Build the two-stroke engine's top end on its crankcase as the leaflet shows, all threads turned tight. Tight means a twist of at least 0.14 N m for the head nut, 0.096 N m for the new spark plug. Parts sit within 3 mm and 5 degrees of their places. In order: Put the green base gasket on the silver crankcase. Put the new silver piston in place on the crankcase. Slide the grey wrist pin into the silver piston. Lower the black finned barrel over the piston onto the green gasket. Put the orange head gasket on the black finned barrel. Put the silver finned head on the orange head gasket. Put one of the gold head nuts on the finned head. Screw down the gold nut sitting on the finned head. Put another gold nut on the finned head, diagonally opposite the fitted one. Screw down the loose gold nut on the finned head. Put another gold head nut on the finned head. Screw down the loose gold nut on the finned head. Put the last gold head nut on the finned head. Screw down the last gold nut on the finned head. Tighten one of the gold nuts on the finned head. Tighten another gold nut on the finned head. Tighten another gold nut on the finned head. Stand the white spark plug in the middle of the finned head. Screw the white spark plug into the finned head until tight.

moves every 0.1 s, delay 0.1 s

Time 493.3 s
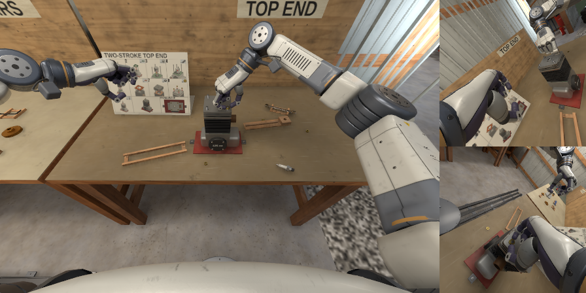C551 R506587364498600499406498466009t518529607i518562608m506544564r490542558l479541552e580555316 L429569362536587535439550439020t517478606i517429608m506457574r490460566l479461559e362550259 E500550

R499500500i500502500m500500506r500497504l500499503
Rm500500505r500498504
R500501499500500499500i500499500m500500504l500500502
R500501499501500498500m500500503r500500502
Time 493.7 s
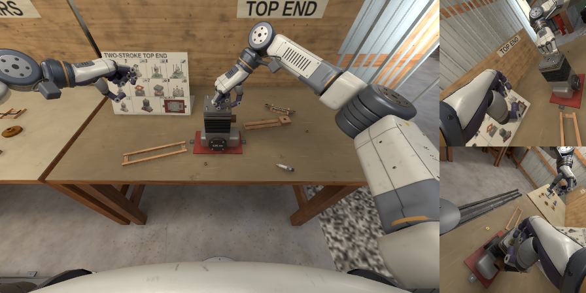C551 R506587364498600499406498466011t518528606i518566608m506543572r490539563l478540556e580555316 L429569362536587535439550439020t517478606i517429608m506457574r490460566l479461559e362550259 E500550

R500501499r500500502
Rl501500502
Rr500501501
Rr500501501
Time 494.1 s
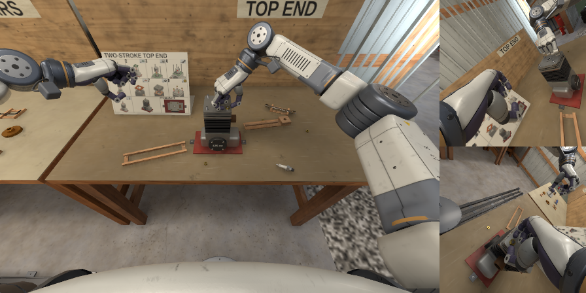C551 R506588363500600500406500466011t518529606i517566607m506543574r490540565l479540559e580555316 L429569362536587535439550439020t517478606i517429608m506457574r490460566l479461559e362550259 E500550

Rl500499501
hold
hold
Rt500505500i501495500
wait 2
Ri500495500
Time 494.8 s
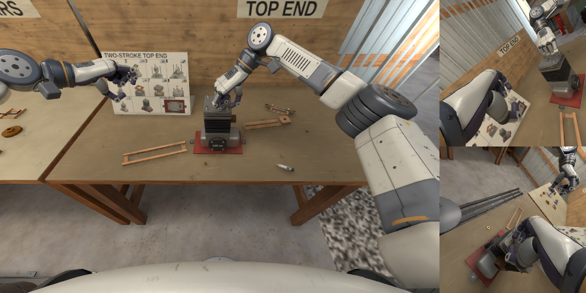C551 R506588363500600500406500466005t518533606i518561608m506544574r490540566l478539560e580555316 L429569362536587535439550439020t517478606i517429608m506457574r490460566l479461559e362550259 E500550

Rt500501500i500495500
Rt500498500i500495500
Rt500499499i500499499
Rt501503497i501497497m500500498r500501498l501501498
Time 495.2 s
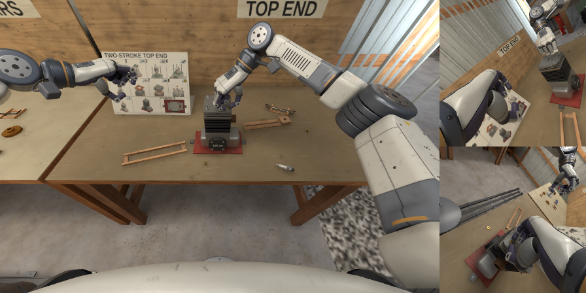C551 R506588363500600500406500465004t518532606i518558608m506544574r490540566l478539560e580555316 L429569362536587535439550439020t517478606i517429608m506457574r490460566l479461559e362550259 E500550

Rt500507497i501494496m500500497r500500497
Rm500500497l501501497
R501500500500512500500t500506498i501492497m500500497r500500497
R501500501500535500500m500500497r500500497l500500498e533496488
R502500501500550500500t501507497m500500497r500500497l500500498
